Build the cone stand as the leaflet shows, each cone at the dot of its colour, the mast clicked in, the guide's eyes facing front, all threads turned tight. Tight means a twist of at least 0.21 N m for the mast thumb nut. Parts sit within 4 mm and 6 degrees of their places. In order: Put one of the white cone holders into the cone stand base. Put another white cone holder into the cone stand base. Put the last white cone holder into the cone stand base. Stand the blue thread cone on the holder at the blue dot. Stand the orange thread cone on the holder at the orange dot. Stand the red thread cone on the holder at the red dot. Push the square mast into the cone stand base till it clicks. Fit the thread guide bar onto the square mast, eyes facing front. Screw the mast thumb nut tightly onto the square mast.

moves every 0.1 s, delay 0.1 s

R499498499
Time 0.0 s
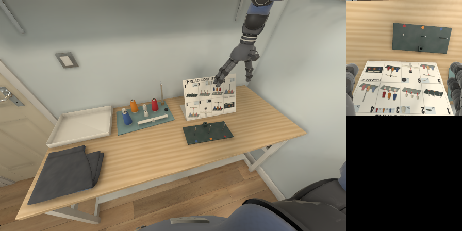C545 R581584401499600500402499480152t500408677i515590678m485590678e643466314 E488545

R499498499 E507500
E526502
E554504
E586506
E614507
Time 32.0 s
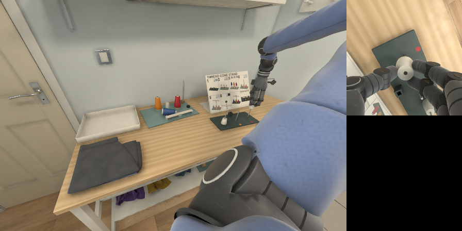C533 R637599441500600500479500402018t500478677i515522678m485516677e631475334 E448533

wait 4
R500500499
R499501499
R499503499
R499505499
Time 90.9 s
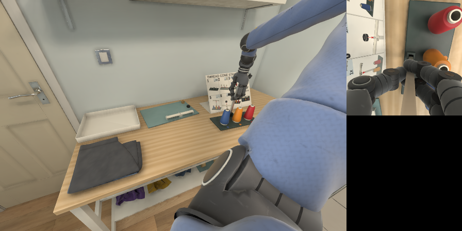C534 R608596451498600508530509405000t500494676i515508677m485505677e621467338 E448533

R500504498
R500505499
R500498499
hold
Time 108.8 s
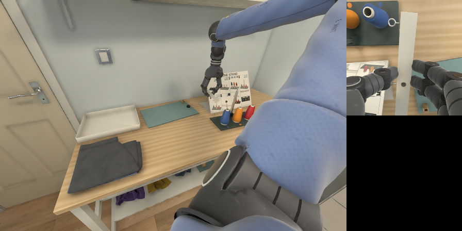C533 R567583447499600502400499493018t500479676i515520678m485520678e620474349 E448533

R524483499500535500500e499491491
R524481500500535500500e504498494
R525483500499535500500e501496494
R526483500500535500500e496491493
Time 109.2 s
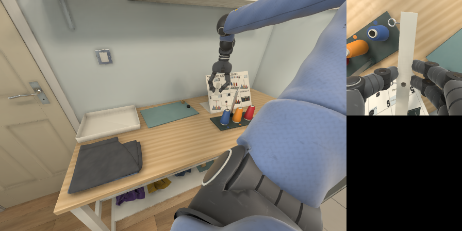C534 R578576448499600501411498545018t500479676i515520678m485520678e620470344 E448533

R527482500500535500500e500495494
R529482500500535500500e504501496
R533484501500535500500e498494495
R535488500500533500500e498495494
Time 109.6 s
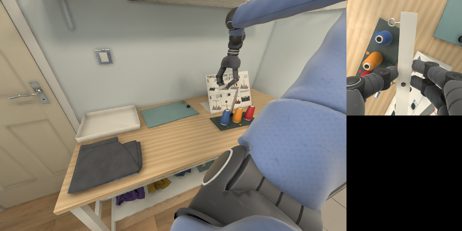C534 R590570448499600501445498584018t500479676i515520678m485520678e620467339 E448533

R535492498500528500500e505503496
R531500497500517500500e510509499
R525505497500507500500e509508500
R513504497500502499500e504505502
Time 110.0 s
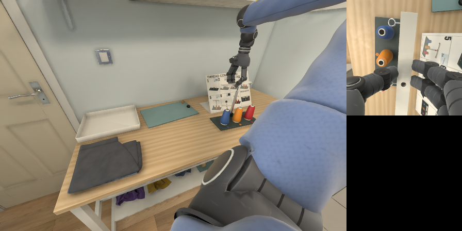C533 R604570448498600501471498596018t500479676i515520678m485520678e624468336 E448533

Re500503504
R499498498
hold
hold
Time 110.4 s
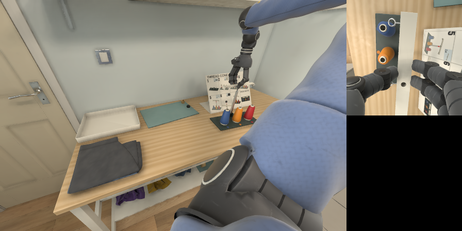C533 R605570448499600501471498596018t500479676i515520678m485520678e624468336 E448533

R500501498501500500500
R500503498
R500504498501499501500
R500504499
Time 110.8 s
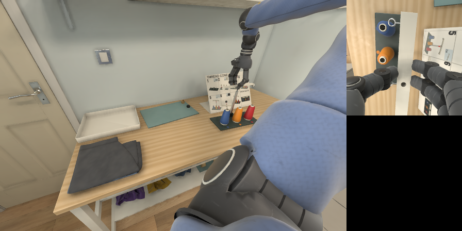C533 R605572448499600502471497596018t500479676i515520678m485520678e625469336 E448533

R500504498
R500504498
R499504499
R499504499
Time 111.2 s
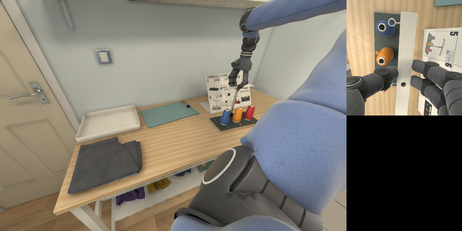C533 R605574448498600503471497596018t500479676i515520678m485520678e627471336 E448533

R500504499
R500504498
R500504498
R500504498
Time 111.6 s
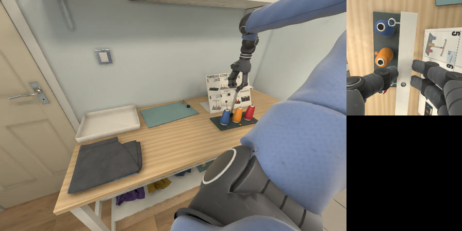C534 R605577447498600502471497596018t500479676i515520678m485520678e628472336 E448533

R500503499
R500503499
R500504499
R500505499
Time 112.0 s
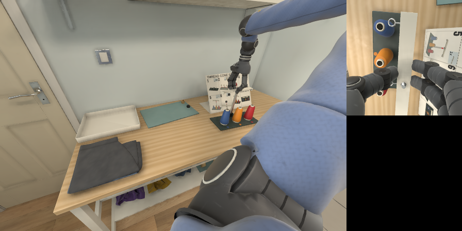C534 R605579448498600503471497596018t500479676i515520678m485520678e628473337 E448533

hold
hold
hold
hold
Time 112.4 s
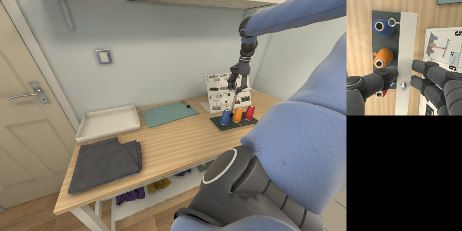C533 R605580448498600503471497596018t500479676i515520678m485520678e629474337 E448533

hold
Rt500515494i500487495m500487495
Rt500505500i500498501m500499501
Rt500474509i500528507m500521506
Rt500442505i500548506m500554505
R499500499t500434499i500554501m500556502
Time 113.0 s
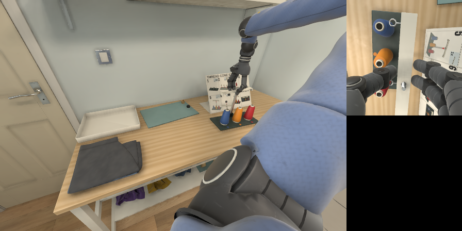C533 R605580448498600503471497596064t500455685i515543685m485540685e629474337 E448533

Rt500457494i500545494m500540497
Rt500479494i500527493m500527493
R500498498t500490496i500515495
hold
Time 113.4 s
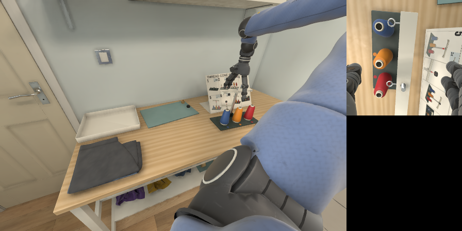C534 R605580447498600503471497596152t500410678i515587679m485587680e629474337 E448533

Ri500503499
Rt500499499
Rt500501500
R497497500t500509500i500492500m500493500
